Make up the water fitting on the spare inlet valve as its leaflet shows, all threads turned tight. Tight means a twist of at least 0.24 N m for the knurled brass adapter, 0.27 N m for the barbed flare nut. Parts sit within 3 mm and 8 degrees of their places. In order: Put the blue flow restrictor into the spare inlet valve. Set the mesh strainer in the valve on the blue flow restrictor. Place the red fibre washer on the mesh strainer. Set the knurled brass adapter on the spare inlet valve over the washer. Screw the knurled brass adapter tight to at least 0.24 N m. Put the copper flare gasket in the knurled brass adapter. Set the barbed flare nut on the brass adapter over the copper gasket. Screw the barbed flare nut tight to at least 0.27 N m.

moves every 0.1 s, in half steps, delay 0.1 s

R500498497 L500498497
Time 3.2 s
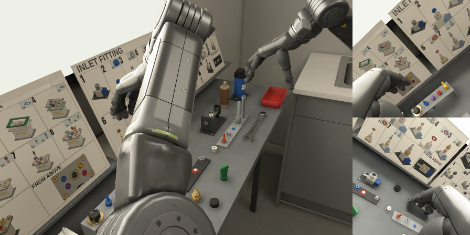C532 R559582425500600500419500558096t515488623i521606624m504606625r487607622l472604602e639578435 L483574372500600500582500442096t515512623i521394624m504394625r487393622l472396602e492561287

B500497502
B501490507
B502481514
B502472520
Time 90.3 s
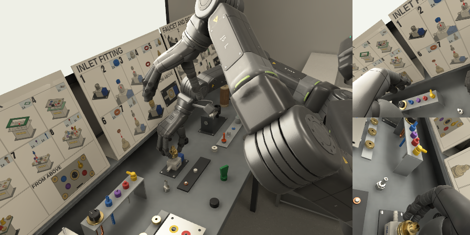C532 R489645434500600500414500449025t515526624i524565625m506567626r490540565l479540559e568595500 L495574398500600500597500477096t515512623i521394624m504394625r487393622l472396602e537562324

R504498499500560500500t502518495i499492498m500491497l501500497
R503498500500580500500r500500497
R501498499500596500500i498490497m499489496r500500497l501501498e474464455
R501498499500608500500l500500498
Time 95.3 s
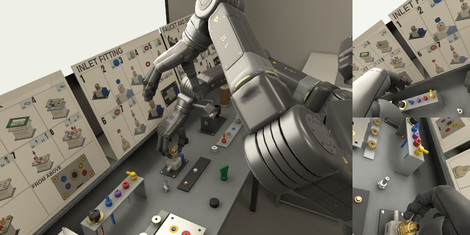C532 R490645435500600500417500444026t515526625i524567626m506568626r490540566l479539560e569595500 L496574398500600500597500477096t515512623i521394624m504394625r487393622l472396602e537562324

R503498497500510500500t500505499i499497499m500497499
R501498499500518500500t501515496i499493498m500492497r500500498l500500498
R501498499500528500500t503525492i498489496m500487495r500500497
R503498500500540500500t504527491i498488496m500487495r500500497l501500497
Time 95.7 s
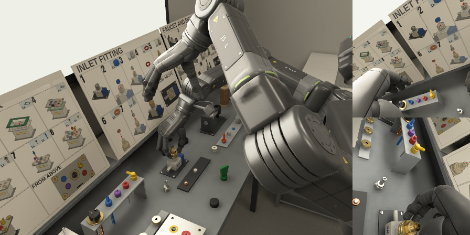C532 R490645434500600500411500454023t514528624i524565625m506567625r490540564l479539558e569593499 L496574398500600500597500477096t515512623i521394624m504394625r487393622l472396602e537562324

R503498500500550500500i498488496m499486495r500500497
R501498499501554501500t504526491r500500497l501501497
R501496501501554501500m499485494r500500497
R501498501500554500500t506525491r500500497l500500498
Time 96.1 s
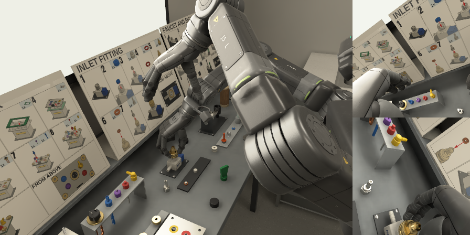C532 R490645434500600500401500487022t512529624i524564625m506568625r490540561l479540555e568588496 L496574398500600500597500477096t515512623i521394624m504394625r487393622l472396602e537562324

R501498501500548500500r500500497l500500498
R503496503500534500500t509525491l500500498
R503498500500492500500
Rt512525491m499484494r500501498l500501499
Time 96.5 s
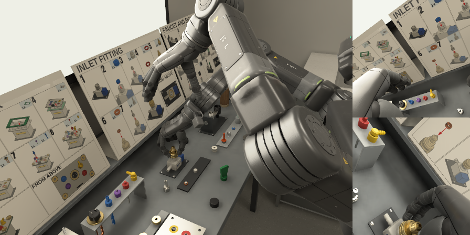C532 R490645434500600500400500505021t510529624i524563625m506568625r490540558l479540552e566586493 L495574398500600500597500477096t515512623i521394624m504394625r487393622l472396602e537562324

R503498503
hold
Rr499502499l500501499
R501498501500504500500
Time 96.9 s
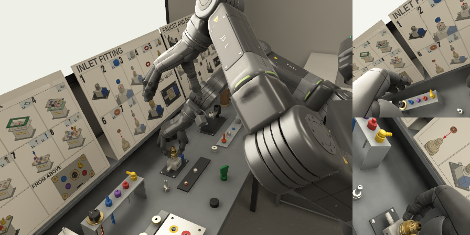C532 R490645434499600500400499499021t515529624i524563625m506568625r490541556l478541551e567587494 L496574398500600500597500477096t515512623i521394624m504394625r487393622l472396602e537562324

R501498501500514500500
R501498501500524500500
R503498503500530500500
R503498503500530500500
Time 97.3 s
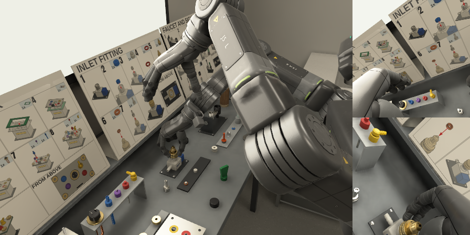C532 R489645433499600500401499512019t519531624i524562624m506568626r490543556l478542551e565586492 L495574398500600500597500477096t515512623i521394624m504394625r487393622l472396602e537562324

R504498504500520500500t502523491m500483493
hold
hold
hold
R503498506501500499500t501522492i498491497m499483493
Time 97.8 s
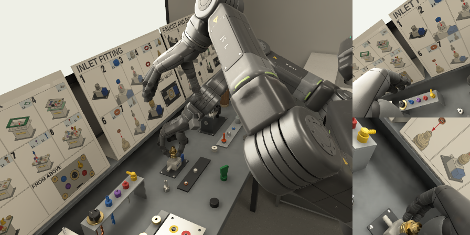C532 R489645433499600500402499519019t518531624i524562624m506568626r490543556l478542551e564585491 L495574398500600500597500477096t515512623i521394624m504394625r487393622l472396602e537562324

R504496507501486499500t500511497i499496499m500492497
R503496509500470500500t501500500i500501500m501500500
R504498510500454500500t500499500m500501500
R504498507500444500500t499499500i500501500m500501500
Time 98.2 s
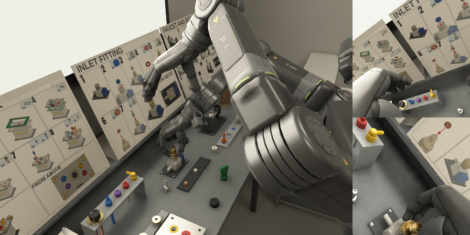C532 R490645434500600500400500501023t520529624i525565625m506569626r490543556l478542551e566587494 L496574398500600500597500477096t515512623i521394624m504394625r487393622l472396602e537562324

R503498506500438500500t498498500i500501500m500502500
R500498503500440500500t498497500i499501500m500503500
R500498500499458501500t497493500i499504500m500504500r500498503l500499501e505514511
Rt496493500i499505500m500501500r500498506l501498505
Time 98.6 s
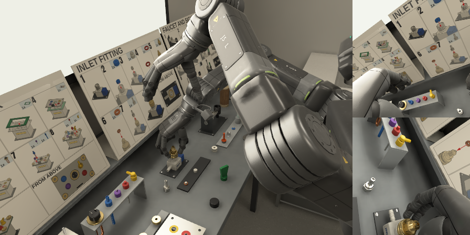C532 R489645435500600500406500465031t518525624i524568625m506573626r490542557l478541551e569592499 L496574398500600500597500477096t515512623i521394624m504394625r487393622l472396602e537562324

Rt498496500r500498506l500499504
Rt499499500r500500503l500499503
Rr500500502l500500502
Rr500500502
Rr500500502l501500502
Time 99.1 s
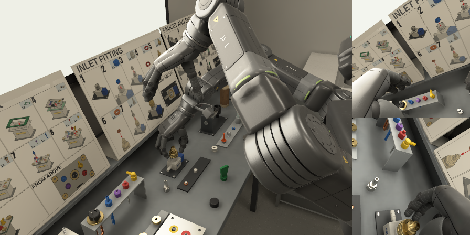C532 R489645435499600500407499463036t516521624i524573625m506572626r490540564l478540557e569591499 L496574398500600500597500477096t515512623i521394624m504394625r487393622l472396602e537562324

R503496497r500500502
Rr500500502l500500502
hold
Rr500500501
hold
Rl501499501
Rt499505500i500495500m500494499
R501500499
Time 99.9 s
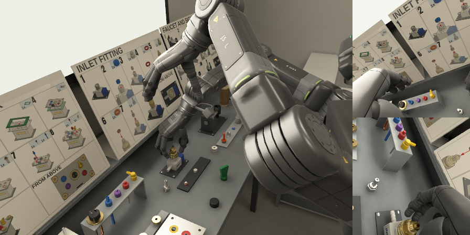C532 R490645435499600500407499463034t515522624i524571625m506571626r490540566l479539560e569591499 L496574398500600500597500477096t515512623i521394624m504394625r487393622l472396602e537562324

Ri500495500m500494500
R503500500501500499500t500504500i500495500m500500501
Ri500495500m500501500
Rt501500500i500499500m500498499
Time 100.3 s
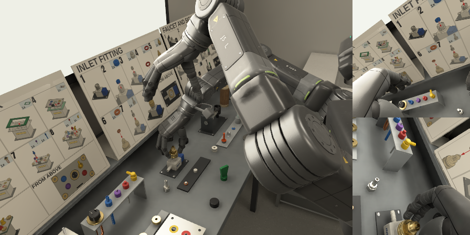C532 R490645435500600500407500463026t515526624i524566626m506569626r490540566l479539560e569591499 L496574398500600500597500477096t515512623i521394624m504394625r487393622l472396602e537562324

Rt501511497i499494498m500491497r500500498l500501499
Rt502521493i498489496m499487495r500500497l501500497
Rt501518495i498490497m499489496r500500497l501500497
Rt501520494i498490497m500488496r500500497l501500497
R503496500500504500500i498489497r500500497
R503496500499512501500t502523492i498488496m500487495r500500497l500500498
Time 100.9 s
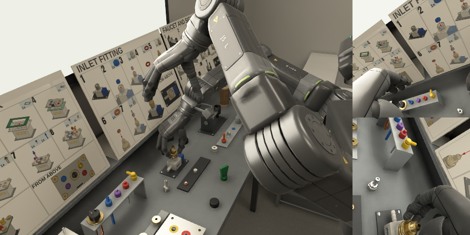C532 R490645434500600500407500463022t515528624i524565625m506566625r490540562l479539556e569591499 L496574398500600500597500477096t515512623i521394624m504394625r487393622l472396602e537562324

R503496500500520500500t502526490i498486496m499485494r500500497l500500498
R503496500500528500500t503529489i498485495m499484493l500500498
R501496501500534500500r500501497l500501498
R501496501500536500500t505528489l500501498
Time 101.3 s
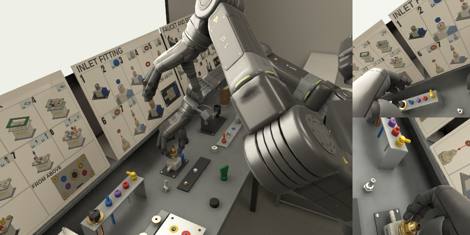C532 R490645434500600500403500478022t513529624i524565625m506567625r490540559l479539553e568589497 L496574398500600500597500477096t515512623i521394624m504394625r487393622l472396602e537562324

R501496501500536500500t507528489m499483493
R503496503501534501500
R501496504501532501500t510528489r500501499l500501499
R503498506500530500500
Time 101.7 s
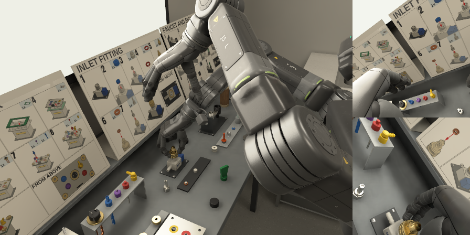C532 R490645434499600500400499500021t509529623i525563625m506568626r490541557l479540552e567586494 L495574398500600500597500477096t515512623i521394624m504394625r487393622l472396602e537562324

R503496506500528500500t513528489m499482492r499501499l500501499
R503496506501526499500
R503496506501520499500t513528489r500502499
hold
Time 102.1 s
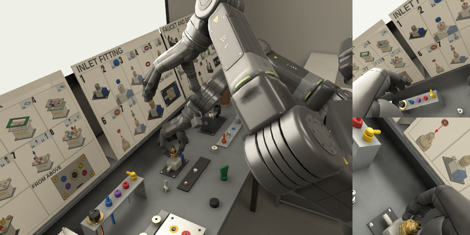C532 R490645434500600500401500516020t511530623i525563625m505568626r490542556l478542551e565585491 L495574398500600500597500477096t515512623i521394624m504394625r487393622l472396602e537562324

hold
hold
R503498503500500500500
hold
hold
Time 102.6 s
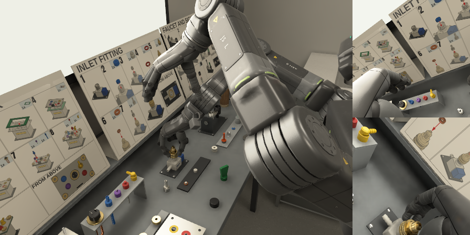C532 R490645434499600500402500518020t513530623i525563625m505568626r490543555l478542551e565585491 L495574398500600500597500477096t515512623i521394624m504394625r487393622l472396602e537562324

R503498503t511528489i496487495m500481492
Rt510524491i497489496m500483493
Rt504510498i499495499m500493498
Rt495499500i501501500m500501500
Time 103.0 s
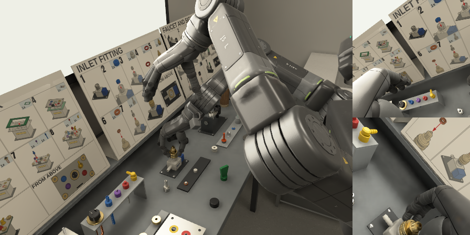C532 R489645433499600499402500518019t519531623i525562624m505568626r490543555l478542551e565585491 L495574398500600500597500477096t515512623i521394624m504394625r487393622l472396602e537562324

Rt494498500i500502500
Rt495498500i500502500m500501500
Rt497497500i500502500m500501500
Rt499495500i500504500m500504500
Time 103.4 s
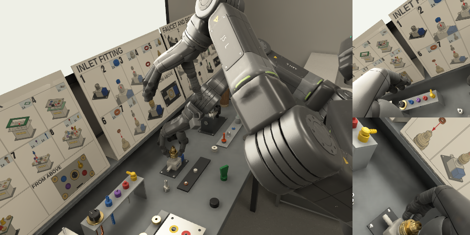C532 R490645434499600499402500518025t513528624i526565625m505571626r490543555l478542551e565585491 L496574398500600500597500477096t515512623i521394624m504394625r487393622l472396602e537562324

Rt501495500i499506500m500503499r500499502l500499501
Ri499505500m501501499r500498506l501498505
Rt502499500i498502500m501498499r500498504l500499504
R501496499m501498500r500498506l501499506
